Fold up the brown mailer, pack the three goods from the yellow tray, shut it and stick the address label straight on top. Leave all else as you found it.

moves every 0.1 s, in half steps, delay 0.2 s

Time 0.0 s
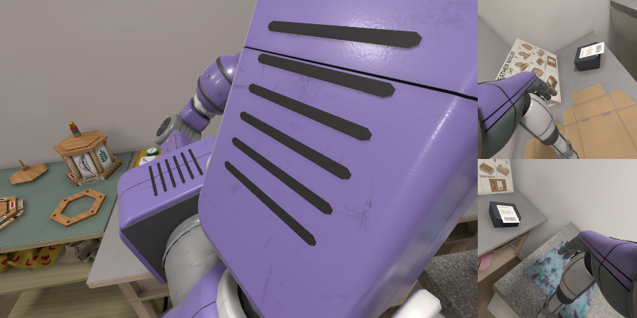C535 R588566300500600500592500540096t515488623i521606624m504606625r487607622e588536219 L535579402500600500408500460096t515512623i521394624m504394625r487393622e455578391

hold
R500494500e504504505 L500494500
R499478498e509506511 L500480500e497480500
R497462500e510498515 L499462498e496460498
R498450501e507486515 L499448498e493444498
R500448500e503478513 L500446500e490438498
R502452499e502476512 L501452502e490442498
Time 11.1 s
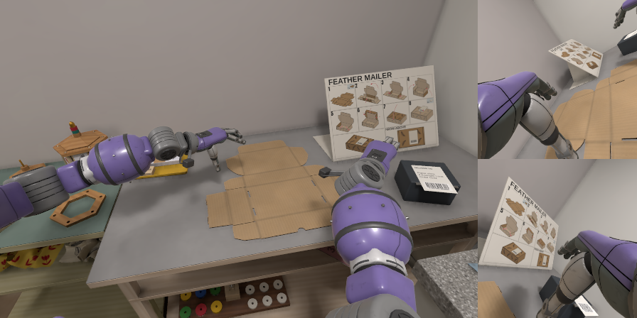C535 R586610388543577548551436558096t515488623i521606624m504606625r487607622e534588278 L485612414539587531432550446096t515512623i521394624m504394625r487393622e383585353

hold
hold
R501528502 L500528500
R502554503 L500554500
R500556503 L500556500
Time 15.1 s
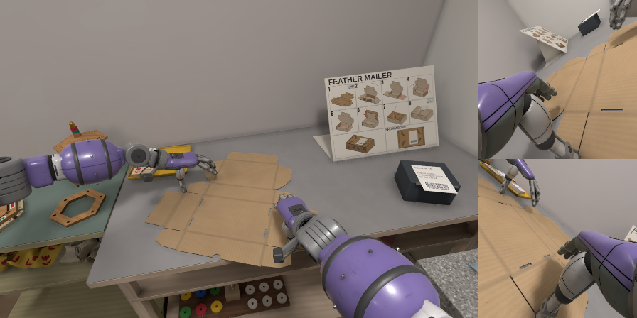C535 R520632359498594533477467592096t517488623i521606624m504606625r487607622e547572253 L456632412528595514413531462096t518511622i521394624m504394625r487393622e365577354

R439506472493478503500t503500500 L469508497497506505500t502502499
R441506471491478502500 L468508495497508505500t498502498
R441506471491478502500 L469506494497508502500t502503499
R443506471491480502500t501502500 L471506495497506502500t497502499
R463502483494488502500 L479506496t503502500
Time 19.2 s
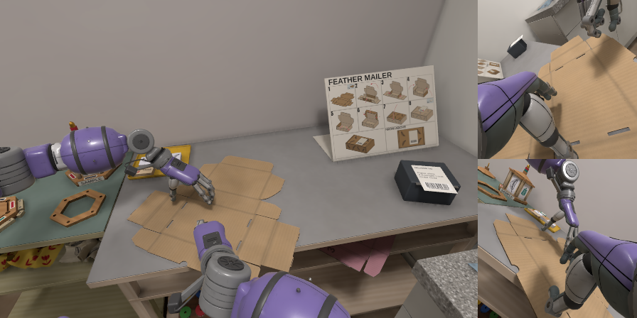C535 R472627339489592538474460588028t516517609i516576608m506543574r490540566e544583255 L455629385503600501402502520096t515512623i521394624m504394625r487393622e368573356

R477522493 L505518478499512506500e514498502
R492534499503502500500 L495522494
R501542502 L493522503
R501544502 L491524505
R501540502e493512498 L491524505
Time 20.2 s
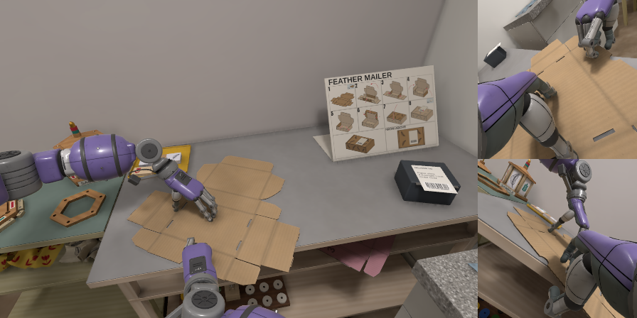C535 R465641338490590543480456587029t516516607i516578608m506543574r490540566e537596255 L456636379500600501406500533096t515512623i521394624m505391623r487393622e371575355

Lm497505503
Lm497505503
R502500503 Lm497506503
hold
Lm497506503
R502502503 L496522501m496507503
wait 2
R502500509 Lm497507503
R507500518 Lm497508503
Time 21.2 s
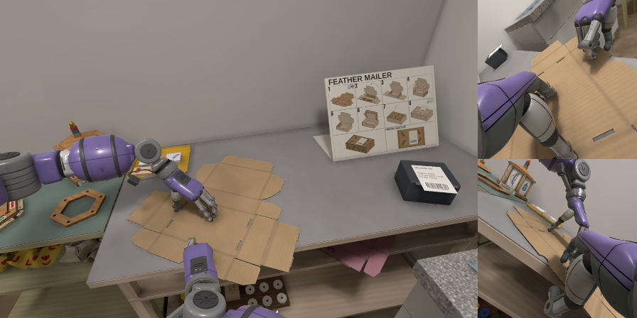C535 R465641338490590543480456587029t516516607i516578608m506543574r490540566e537596255 L456635378501600501406501534096t515512623i521394624m504392625r487393622e371576355

R510502525
R511502527
R510486522497506500500
R511464517494518499500 Lm497508503
R511450517493526501500
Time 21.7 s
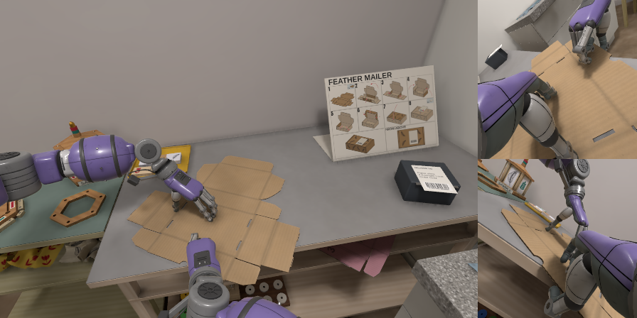C535 R467641342490590543480456587029t516516607i516578608m506543574r490540566e537596257 L456635378501600501406501534096t515512623i521394624m504392625r487393622e371576355

R515448522492530499500e494494543 Lm496509503
R519450533492530499500e490492552
R522460541492530499500e487494554
R526468548492530499500t499503498
R528476552493530501500 Lm498509502
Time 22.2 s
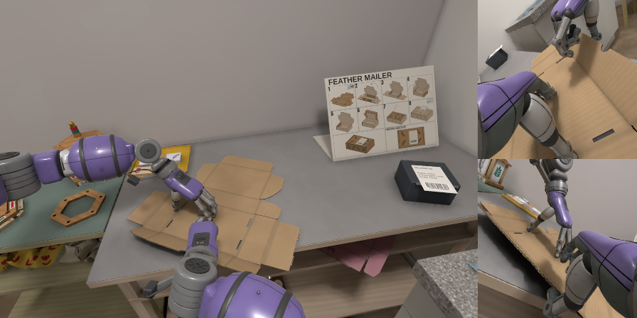C535 R470631347499592539498461592031t517514608i516578608m506543574r490540566e536595265 L456635378502600501406501534096t515512623i521394624m503393625r487393622e371576355

R528488554493530501500t499504498
R528500554491528502500 Lm499510502
R527514553491520502500t499503498
R526526551493512501500e486498527
R516508533e497492518 Lm501511503
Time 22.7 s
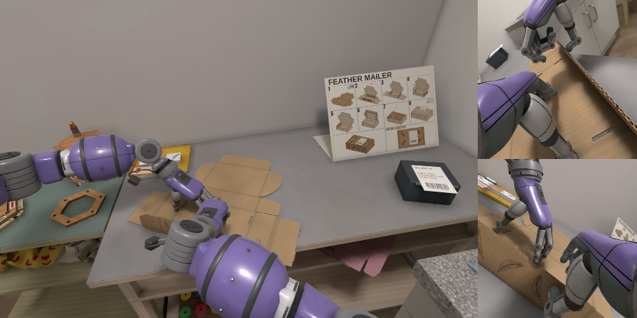C535 R477627358507595531523468592030t516516607i516578608m506543574r490540566e530596277 L457635379501600501406501533096t515512623i521394624m500392625r487393622e371576355

R502470503502500499500e508486507 Lm502511503
R491442479506492498500e515480496
R486430470507488499500e519474492 Lm503512503
R490448478504488499500t500499500
R494476489t501498501 Lm503512502
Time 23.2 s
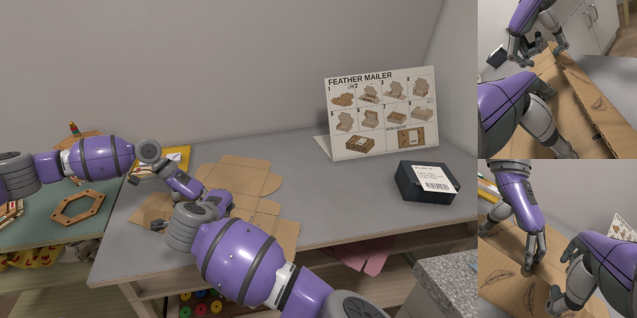C535 R479623362508595530525469592027t515518606i516578608m506543574r490540566e530593281 L457635379501600501406501533096t515512623i521394624m501392625r487393622e371576355

Lm504512502
R498502501500500500500t500498501 Lm504513502
Rt500499500
hold
R505502493500488500500 Lm504513503
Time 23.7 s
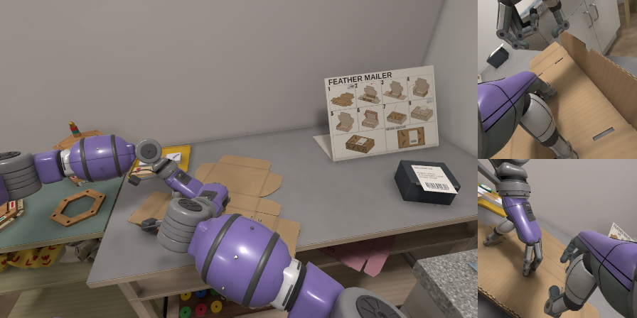C535 R477616359507594532520467592029t516516607i516578608m506543574r490540566e532590280 L457635379501600501405501533096t515512623i521394624m503393625r487393622e371575355

R512502480500470500500
R519502467500458500500
R520502464501454502500 Lm503514503
R520502464501452502500
R520502464500452500500
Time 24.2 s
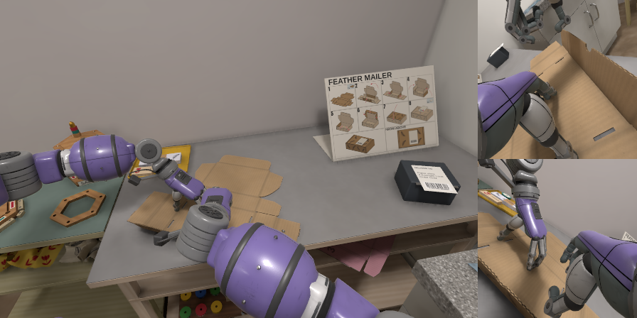C535 R479616354501594533500467594029t516516607i516578608m506543574r490540566e538587271 L457635379501600501405501532096t515512623i521394624m504393625r487393622e371575355

R520502464500452500500
R519502467498450501500 Lm504514503
R519502467500454503500
R519502469500458503500
R519504472502460503500e508456475 Lm503515503
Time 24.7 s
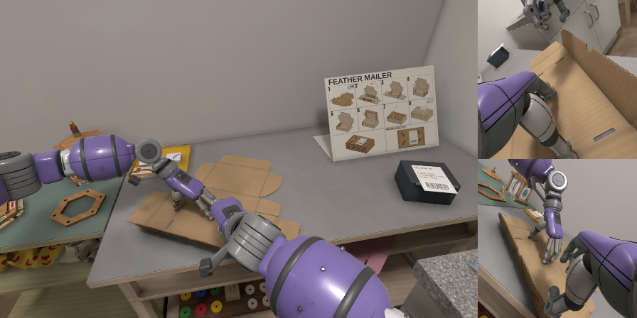C535 R484617345487594530461467586029t516516607i516578608m506543574r490540566e547574253 L457635379501600501405501532096t515512623i521394624m504393625r487393622e371575355

R517506476505464503500
R517512479507470505500
R513518482509472511500
R514526486517476517500e492546471
R515534490523482522500
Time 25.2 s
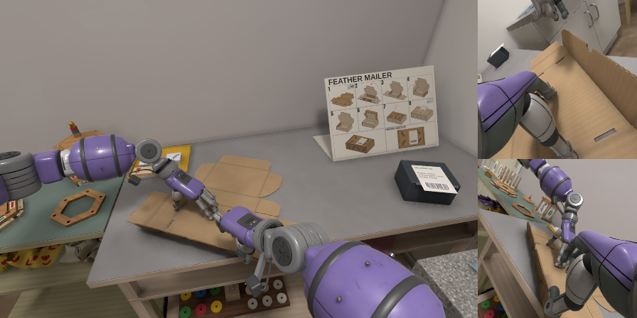C535 R488618338474592528438462568029t516516607i516578608m506543574r490540566e549566246 L457635379501600501405501532096t515512623i521394624m505394625r487393622e371575355

R516544495528490529500 Lm502514503
R514544502531496532500
R510534502522500524500
hold
R500502503
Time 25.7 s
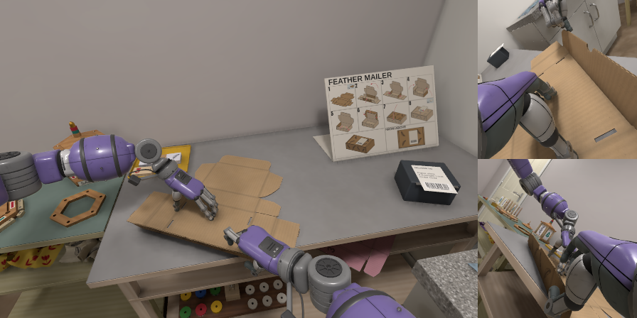C535 R491627337451576543443435551029t516516607i516578608m506543574r490540566e545581239 L457635379502600501405501532096t515512623i521394624m505394625r487393622e371576355

R498500501500500500500
hold
R502500503
R512492518499492498500e497510518 Lm501513502
R522484537498484497500e495518542
R517480553496476495500e493524567
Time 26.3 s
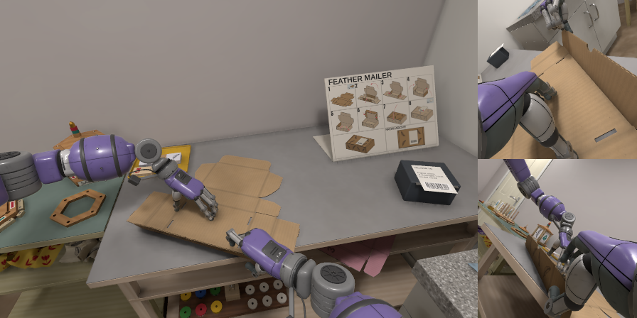C535 R491628337450574544444433549029t516516607i516578608m506543574r490540566e544584238 L457635379501600501405501532096t515512623i521394624m505394626r487393622e371575355

R505480557495472494500e488524584
R488482558494474492500 Lm502512502
R474484554495480491500t499500500
R461490544498486494500
R452496533499492498500 Lm501511503
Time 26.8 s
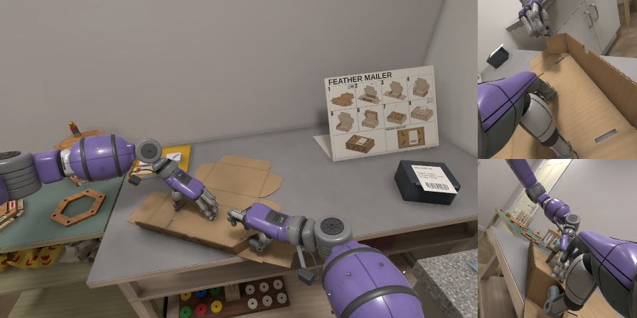C535 R492623349446578530432438539030t517516607i516578608m506543574r490540566e541589255 L457635379501600501406501533096t515512623i521394624m504395625r487393622e371575355

R445504521500496500500
R443508512500496500500
R446514497500496500500
R449518484500496500500e498508497
R455522469500496500500e502506486 Lm501511502
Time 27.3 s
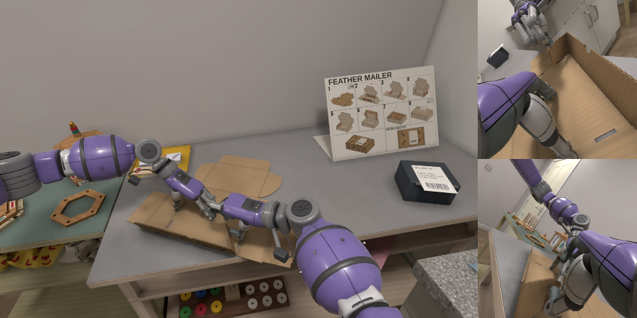C535 R479623355445579526428439534030t516516607i516578608m506543574r490540566e537592266 L457635379501600501405501533096t515512623i521394624m504394625r487393622e371575355

R467520465500496500500e502506480
R491496479t500501500e506496485 L488524489
R516466500500502500500e512482493 L485524478
R526446507500504500500e516472495 L482524471m503510503
R525440503t501500500e517470492 L482522468
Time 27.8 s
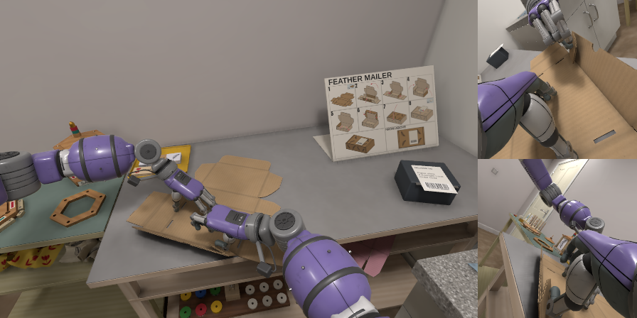C535 R472625349445580525427439532029t515516607i516578608m506543574r490540566e537593263 L456635378501600501405501532096t515512623i521394624m502395625r487393622e370575355

R523438494500502500500t501499500e519468485 L482522468m505509503
R518440488e519468482 L482524468
R511462491498502501500 L486524476m505508502
R505484496 Lm506508502
Lm506507502
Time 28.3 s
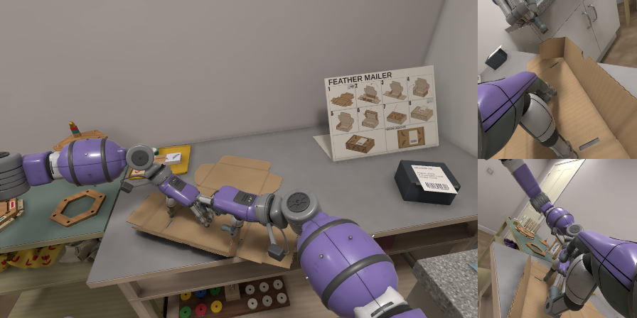C535 R477610348446580526428440534029t516516607i516578608m506543574r490540566e542585260 L454635372501600502405501531096t515512623i521394624m501395626r487393622e365575355

Lm506506502
Lm505505502
Lm504504502
Lm503503502
R515504522498504494500
R540506553493508488500 Lm502502502
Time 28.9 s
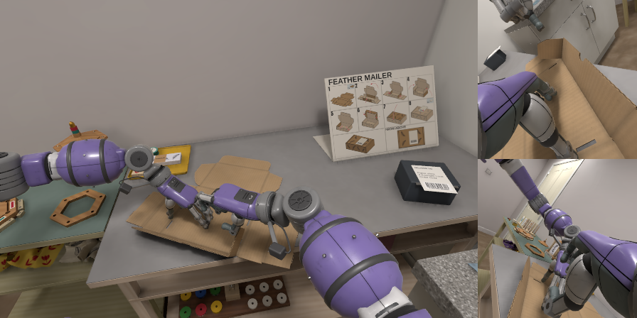C535 R478609348445580526428439535030t516516607i516578608m506543574r490540566e543584260 L454635372501600501405501532096t515512623i521394624m506397625r487393622e364575354

R557508575489512483500
R562508581487512480500e490474564 Lm501501502
R561508579485514478500e487470567
R561508579488514479500e483472568 Lm501500502
R562512581488514479500e477474570 Lm501500502
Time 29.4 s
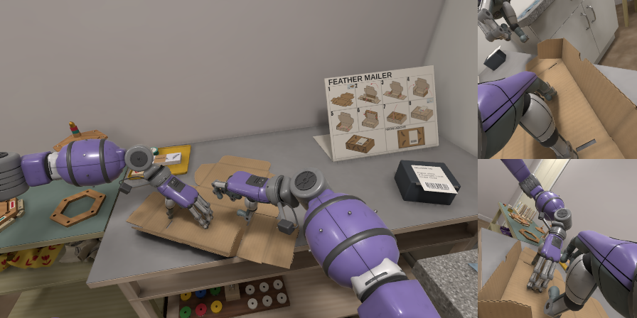C535 R488610361456586524425450543030t516516607i516578608m506543574r490540566e541581270 L454635372501600501405501532096t515512623i521394624m506396625r487393622e364575354

R563512582487514477500e469472576 Lm501499502
R564516574487512477500e463472576 Lm500499502
R567526559488510479500e461476567 Lm500498501
R569546535487508480500
R565566507489504483500 Lm500498501
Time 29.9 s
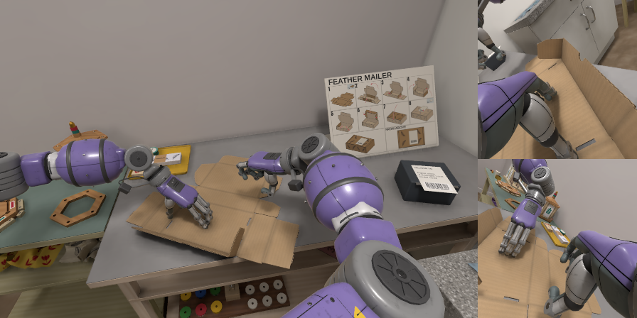C535 R504613380475595517423470557030t516516607i516578608m506543574r490540566e534574288 L453635372501600501405501532096t515512623i521394624m505396626r487393622e364575354

R551584493490502485500 Lm500497501
R528596493490500488500
R506586501493500491500 L496524495
R495570504 Lm500496501
R497542502 Lm500496501
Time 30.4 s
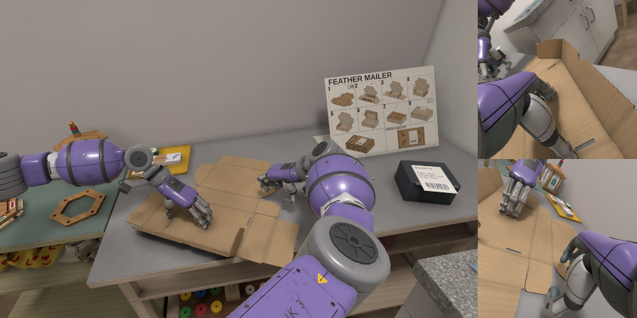C535 R518630383489599508422487561030t516516607i516578608m506543574r490540566e526576298 L453635371501600501405501532096t515512623i521394624m504396626r487393622e364575354

R498518501
Lm500496501
R501506502 Lm500495501
hold
Rt499500500
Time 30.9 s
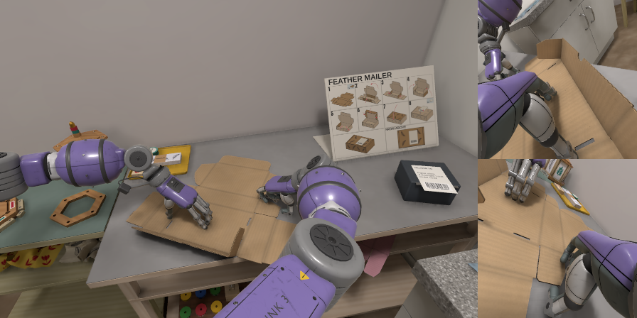C535 R517640383492599507422489562029t516516607i516578608m506543574r490540566e522580300 L453635371501600501405501533096t515512623i521394624m504395625r487393622e364575354

R497506502500500500500
R491504505 Lm500494500
R486504508
R483504508
R488502507504500505500
R493500503508500514500
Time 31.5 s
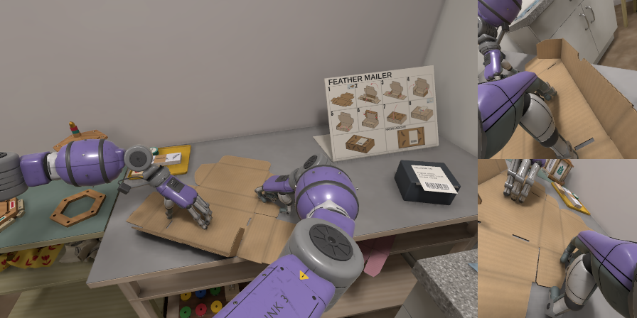C535 R516640384492599507422490562030t515516607i516578608m506543574r490540566e522580300 L453635371501600501405501533096t515512623i521394624m504394625r487393622e364575354

R494496502515500522500 Lm500493500
R496494501518500526500t501502499
R497490500524500530500t502503499
R497486500525500531500 Lm500492500
R496480501526498533500t503504499
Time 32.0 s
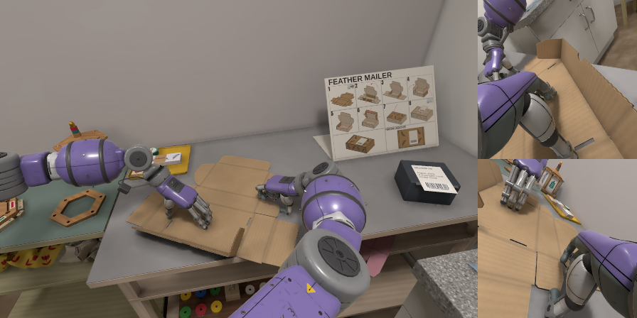C535 R515638384479596517425473560031t514514607i516578608m506543574r490540566e523582298 L453635371501600501405501533096t515512623i521394624m504395625r487393622e364575354

R494474502525498534500
R490470503522500531500
R482466507519500523500t503504499e507510487
R469462512 Lm499491500
R452458520501500504500
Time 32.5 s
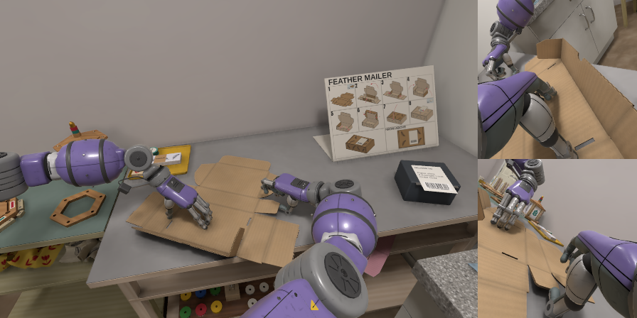C535 R515631384456582535436443551030t515515607i516578608m506543574r490540566e522587296 L453635372501600501405501533096t515512623i521394624m504395625r487393622e364575354

R439468526496500498500
R432482527496500498500t503500500
R430496528498498497500 Lm500491500
R433508525496500495500t502495501
R437510527498500497500t500496501 Lm500492500
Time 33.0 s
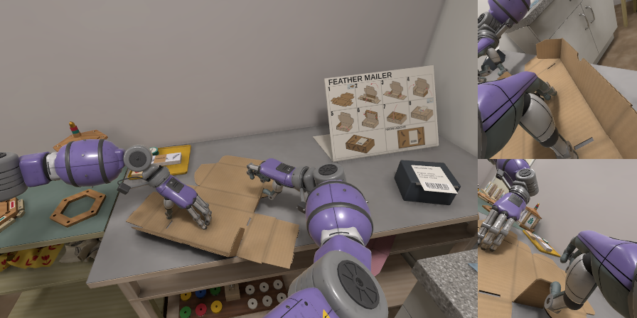C535 R504621388455582536436443551023t517522605i516578608m506543574r490540566e526586292 L453635371501600501405501532096t515512623i521394624m504393625r487393622e364575354

R445518524498500497500t500497501e483502517 Lm500492500
R451532522498500497500t499498501
R457542519496502495500t499498500
R466552515495500497500
R473558511496500495500t499499500
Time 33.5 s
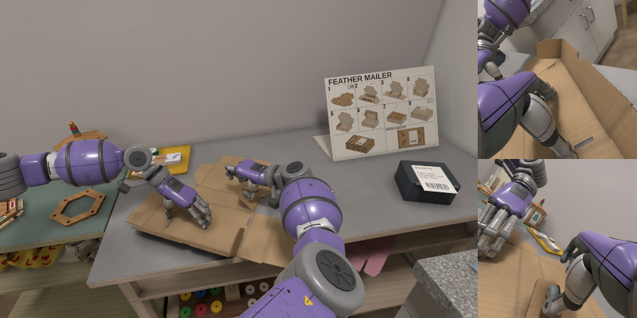C535 R489626394459585533433447552030t518516607i516578608m506543574r490540566e522588296 L453635372501600501405501533096t515512623i521394624m504393625r487393622e364575354

R491524507495500494500t499500500
R506470501493500491500t499500500
R519436498493500491500t499501500
R532420489493500491500e544446488
R540420486494500492500e541442487 Lm499492499
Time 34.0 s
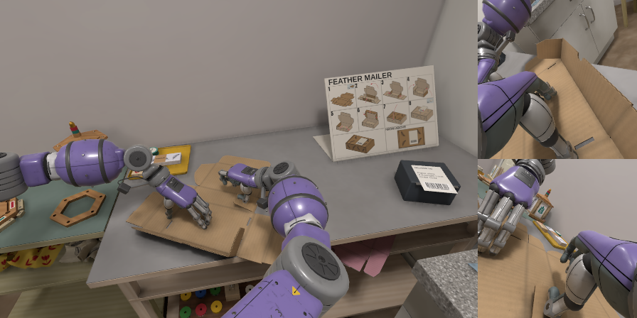C535 R485629395464589528430455555030t516515607i516578608m506543574r490540566e518588299 L453635372501600501405501532096t515512623i521394624m504393626r487393622e364575354

R547424485494500492500
R535448490493500495500
R519476495
hold
Lm500494500
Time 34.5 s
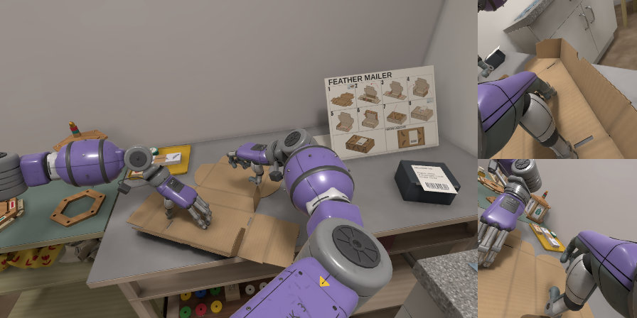C535 R495612392471593523427463558030t515516607i516578608m506543574r490540566e527576296 L453635371501600501405501533096t515512623i521394624m504392625r487393622e364575354

Lm500495501
hold
Lm500495501
R501504502 Lm500495500
Lm500496500
R501504502
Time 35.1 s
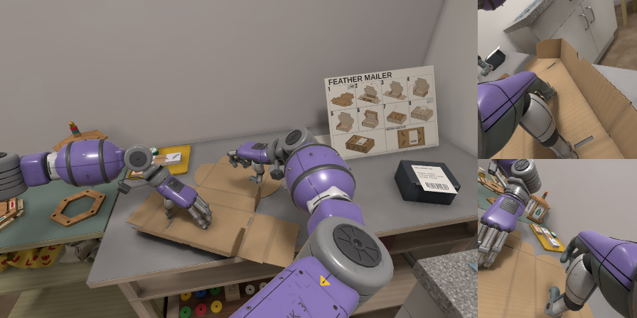C535 R495612391470593523427462558030t515516607i516578608m506543574r490540566e527575296 L453635372501600501405501533096t515512623i521394624m504392625r487393622e364575354

hold
hold
R485496481494494489500t500496504i499504505 L499486496
R470492460489486480500t500492511i499509513 L498450497m499497501
R463486448486482476500t500489515i500511516 L493418498500500503500m500501501
R463486448484482477500t498489512i500511511 L479416496498496494500m500504500e463462499
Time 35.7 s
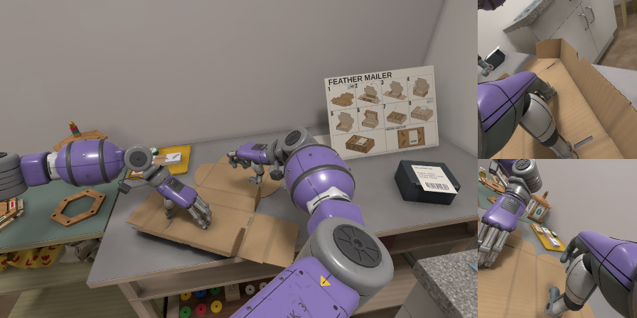C535 R494612390472594521426465557031t515515608i516579609m506543574r490540566e528575296 L453635371500600501406499533096t515512623i521394624m504390625r487393622e364574354

R462488449484484477500t502493506e510464500 L461432496495494484500m501504500
R460494450486484476500t501496502e507464499 L447454494493492475500
R458504451487482477500t502498500e501472504 L441470493493490472500m500501500
R455520454485482478500t500499500e495480509 L440480492492490471500
R459548471488488484500t499499500 L441486493490490472500
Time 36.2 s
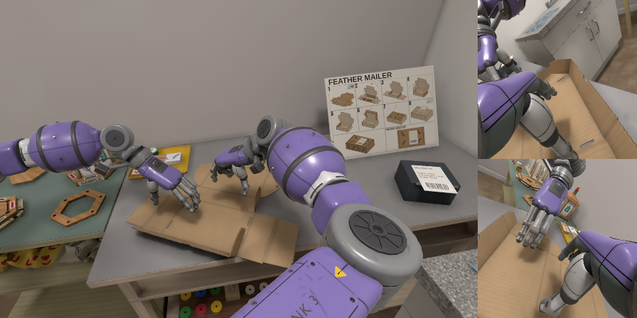C535 R485609376491599507413489548053t516501624i515594625m506543574r490540566e532566294 L446617370509600498405509530096t515512623i521394624m504393626r487393622e352568352

R464574488493494491500 L440488492490490472500
R472592500t499500500 L440486492490490472500
R478588505 L445486493492490473500
R491568502 L463492496495494481500
R503540500
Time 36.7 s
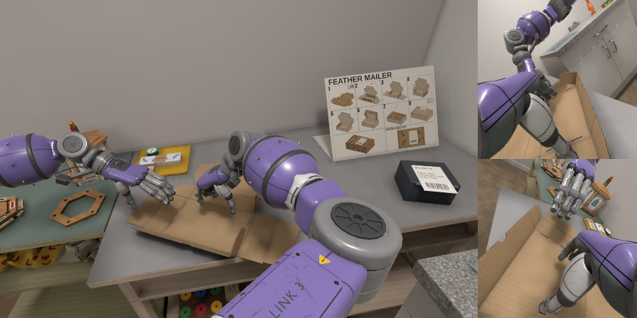C535 R476623370503600498408504540054t516499625i515594625m506543574r490540566e528568297 L432612367534594493408535519096t515512623i521394624m504393626r487393622e332570339

R512530498
R510528497
R511528494e502506496
R509526495
R509526495
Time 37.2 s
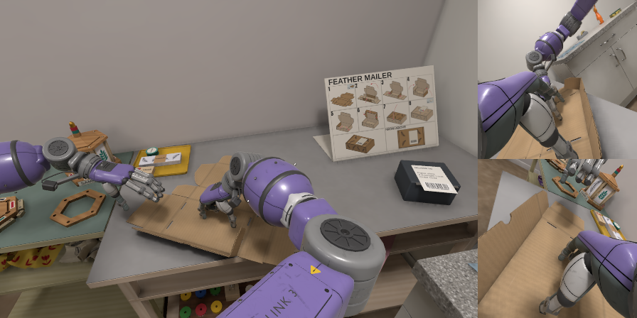C535 R476635370503600499408503540054t515500624i515594625m506543574r490540566e527575297 L428611367542590493411543516096t515512623i521394624m504393626r487393622e327570335

hold
Ri500496501
hold
Ri500495501
hold
Ri500494501 L501502504
Rt499500500
Ri500493501
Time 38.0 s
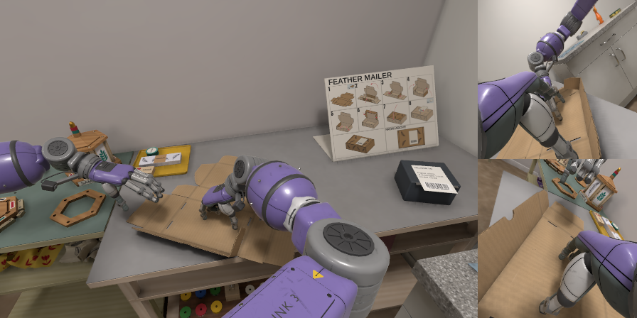C535 R477635369501600500408501540055t515500624i515596625m506543574r490540566e527575296 L427611367542591493411542516096t515512623i521394624m504393626r487393622e327570335

hold
Ri500492501
hold
Ri500492501 Lm500501500
Ri500491501 Li498500500m500518499r500508501
Rt499501500 Li496500500m500544487r500538496
Li495500500m502556463r502563471
R506524498i500491501 Lm502539455r502552450
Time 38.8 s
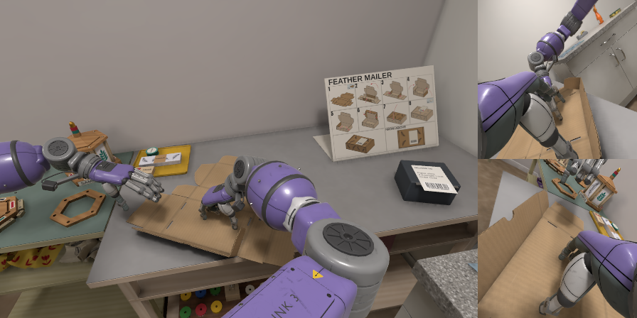C535 R476636369500600500408500540055t515499624i515596625m506543574r490540566e527575296 L427611367542591493411542516096t515512623i520394624m504406625r487399622e327570335

Rt499502500i500490501 Li498500500m502517469r503526455
Lr501504474
L502502503m500502493
Ri500490502 Lr500499496
Rt499503501i500489502 L503504498500498497500t500490501i500505501
